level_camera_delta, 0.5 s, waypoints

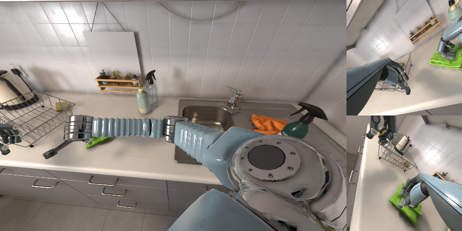R -388 424 327, 0 100 0, -70 0 71, 16, tips 16 73 127, 25 105 127, 7 106 127, -11 105 123, -27 108 107. L -585 349 244, -2 100 9, 21 9 -97, 27, tips 16 -67 127, 25 -111 127, 6 -111 127, -11 -112 122, -28 -115 106. Camera 481, 0 65 76, 100 0 0

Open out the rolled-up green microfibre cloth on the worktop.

R502528490500516500501t500500500i500500500m500500499r500500500l500500500 L501501500500500500501t500500500i500501500m500499500r500500500l500500500
